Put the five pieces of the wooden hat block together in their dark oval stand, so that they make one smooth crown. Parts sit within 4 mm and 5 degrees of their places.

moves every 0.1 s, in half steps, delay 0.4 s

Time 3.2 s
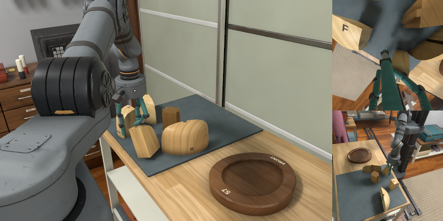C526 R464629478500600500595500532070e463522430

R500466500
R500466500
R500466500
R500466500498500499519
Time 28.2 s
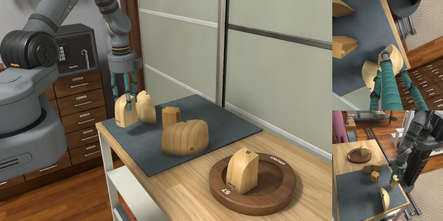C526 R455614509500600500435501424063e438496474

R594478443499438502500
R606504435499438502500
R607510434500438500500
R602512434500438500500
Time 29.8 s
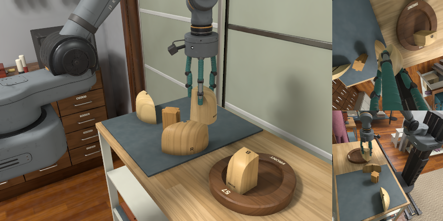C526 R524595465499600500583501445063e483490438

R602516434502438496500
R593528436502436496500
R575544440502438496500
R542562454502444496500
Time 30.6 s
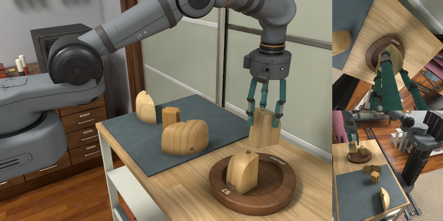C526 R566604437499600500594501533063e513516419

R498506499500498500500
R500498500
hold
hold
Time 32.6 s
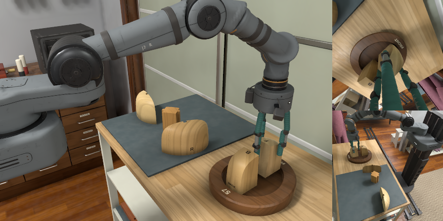C526 R566624432499600500582501557063e516525416

hold
hold
R500504500500500500510
R500504500500500500509
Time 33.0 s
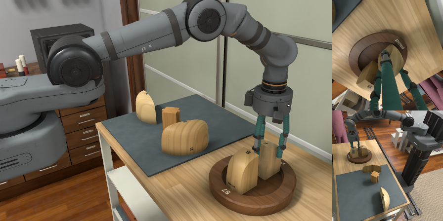C526 R566626432500600500582500557063e517526416

hold
hold
hold
hold
hold
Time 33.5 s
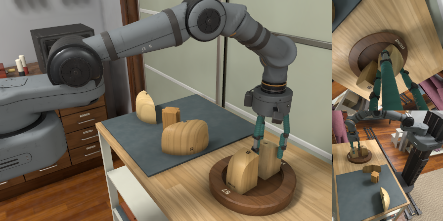C526 R566627432500600500582500557070e517526416

R500476500500498500508
R499450502
R493424506
R479414512500500500518
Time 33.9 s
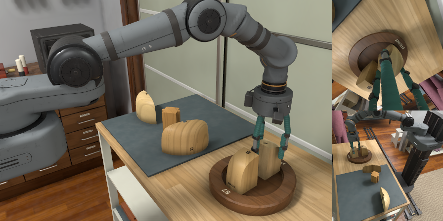C526 R566627432500600500582500557072e517526416

R449436533
R416466555499498502500
R398488569
R397498568499498502500
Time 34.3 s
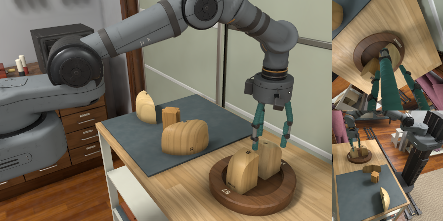C526 R566615433500600500582500558081e515520416

R396502566
R396500566
R395500567499498502500e440468556
R398502566
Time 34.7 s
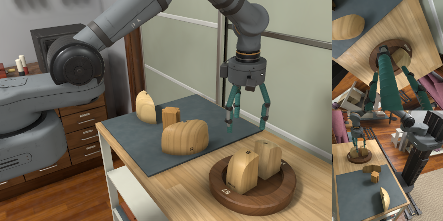C526 R548608444501600500581499559096e505504422

R407502560499498502500
R421502549499498502500
R447512532
R472520518
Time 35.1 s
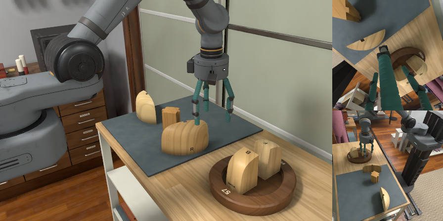C526 R525608458501600500580499560096e492495432

R489516508501498503500
hold
hold
hold
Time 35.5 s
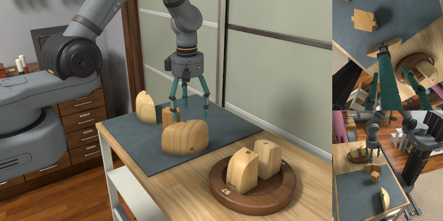C526 R511610467501600500580500560096e482492441

hold
hold
R500520500
R498538499
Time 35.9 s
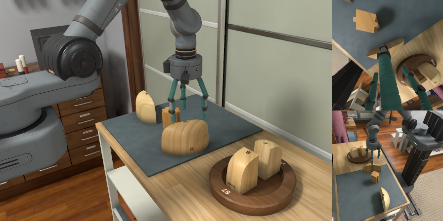C526 R510611468500600500579500561096e483493442

R500554500500498500500
R500562500
R500562500
R500556500501500498480
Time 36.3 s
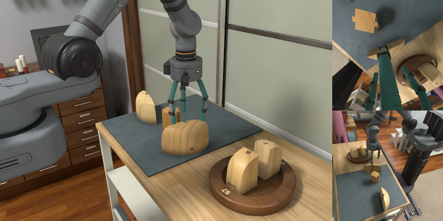C526 R510614468499600500579500561096e483494443

R500546500
R500536500
R500520500
hold
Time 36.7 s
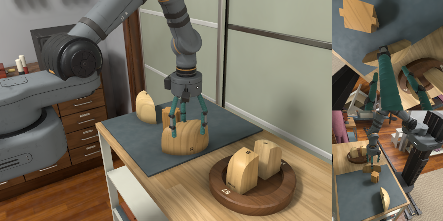C526 R510627468499600500579501562096e488502447

hold
hold
hold
hold
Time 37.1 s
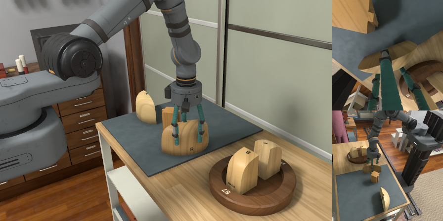C526 R510634468500600500579500562076e491507450

R500500500500500500460
R500500500500500500460
R500500500500500500460
R500500500500500500460
R500500500500500500460
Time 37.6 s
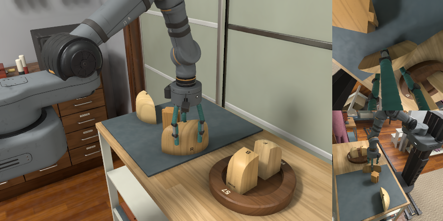C526 R510633468500600500579500562076e491507450

R501500498500500500460
R501500498500500500460
R501500498498500499460
hold
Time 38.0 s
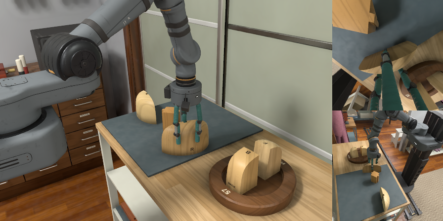C526 R510633468500600501579500562060e491507450

hold
hold
hold
hold
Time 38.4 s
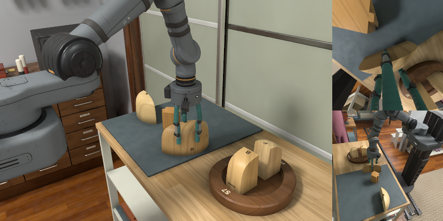C526 R510633468500600500579500562058e491507450

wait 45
R501484498500514500500
R501464498500528500500
R502444501502542501500
R503438499500554500500
R512450494500562500500
R519466489500566500500
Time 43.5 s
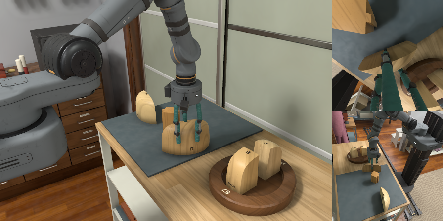C526 R510631468500600500583500556058e490506449

R527480486500566500500
R529488485500566500500
R530494483500568500500
R530496483500568500500
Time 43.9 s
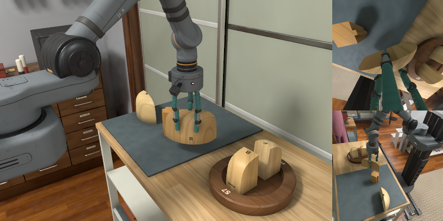C526 R512620467500600500598500518058e487498446

R533496482500566500500
R533496482501566498500
R531498482501568498500
R530498483500568500500
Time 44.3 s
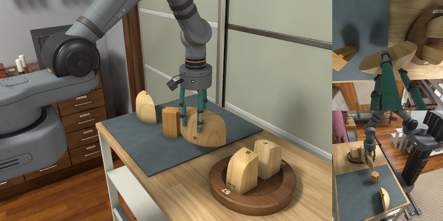C526 R518618464499600500595500467058e489498443

R530496483500568500500
R533496482499566497500
R533496482499566497500
R533496482500568500500
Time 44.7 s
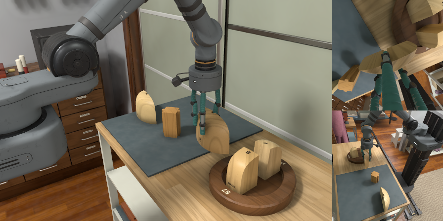C526 R525618460499600500567501426058e492500440

R531498482500568500500
R532498480500566500500
R534500479498566499500
R536502475499566497500
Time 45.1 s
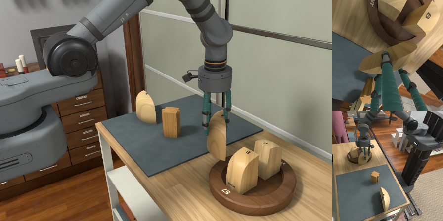C526 R532618456500600500522500402058e495502437

R540508466501558498500
R543514456501548498500
R537518455500530500500
R527518466
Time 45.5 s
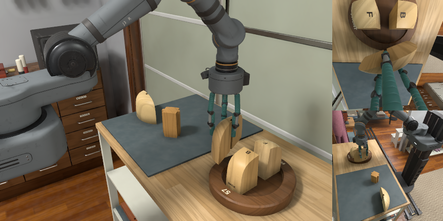C526 R539618452499600500472500404058e499505435

R513508482
R503500495
hold
hold
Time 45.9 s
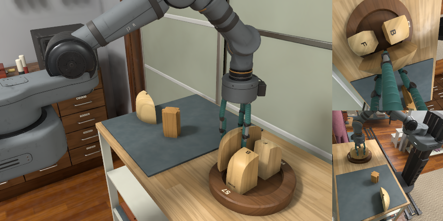C526 R547622443499600501445500417058e504510429

R500498500
hold
hold
hold
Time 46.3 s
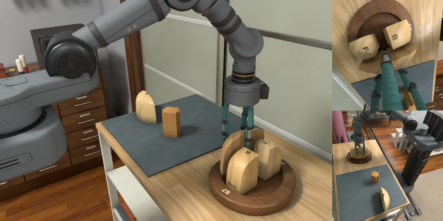C526 R548622442500600500445500416058e505511428

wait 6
R503506493
R507516486
R508520484
R507518490502502501500
R503516495
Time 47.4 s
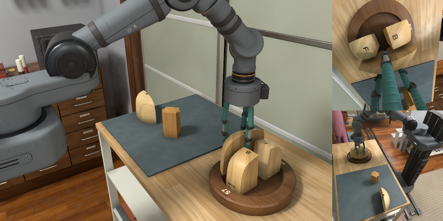C526 R548622442500600500445500416058e505511428

R501514498
R498516499
R500514500
R500508500
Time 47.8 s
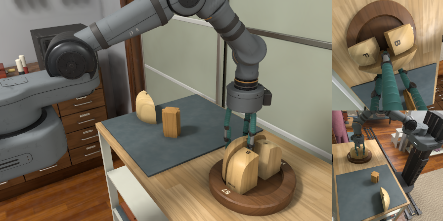C526 R550627439499600501445500417058e508514426

hold
hold
hold
R502502501500500500500
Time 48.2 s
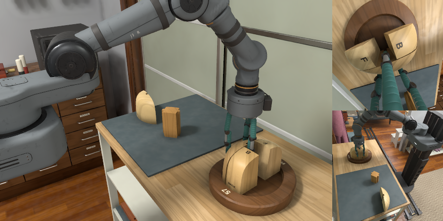C526 R550630439499600501445500417058e509517426

hold
hold
hold
R500500500
hold
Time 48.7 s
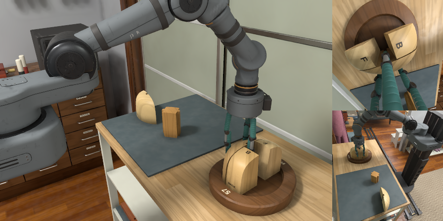C526 R550630439500600501445500417058e509517427

hold
hold
R500500500500500500511
hold
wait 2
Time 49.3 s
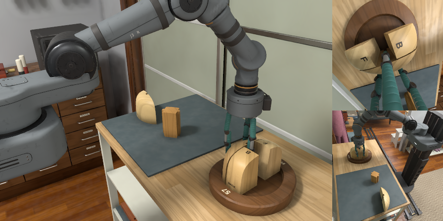C526 R550630439500600501445500417058e508517427

hold
hold
R500480500500500500508
R500454500500502500500
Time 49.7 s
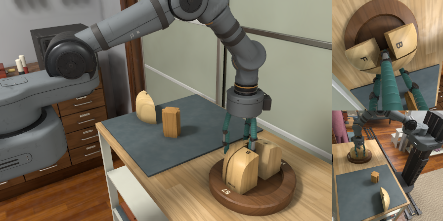C526 R550630439500600501445500417069e508517427

R499424502500506500500
R491410509500508500521
R469420536499510502500
R444444566499512502500
R427472589499510502500
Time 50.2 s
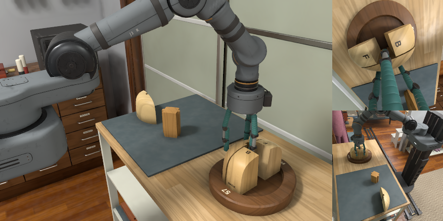C526 R550625439500600501444500417076e507513426

R421492595499510502500
R421500595499510502500
R421500595499510502500
R420500595499510502500
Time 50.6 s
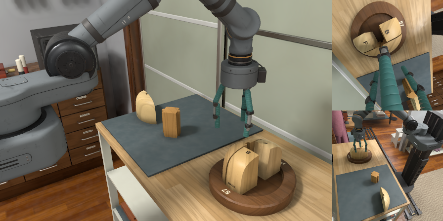C526 R544609446500600501438501422096e498502430

R420500595500508500500
R420502595500508500500
R421500595500510500500
R421500595499510502500
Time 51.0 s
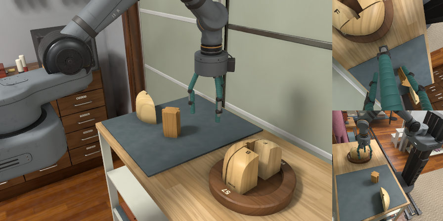C526 R527608467500600501432500427096e487498443

R421500595501508503500
R421502595502508501500
R420502595500508500500
R420500595500508500500
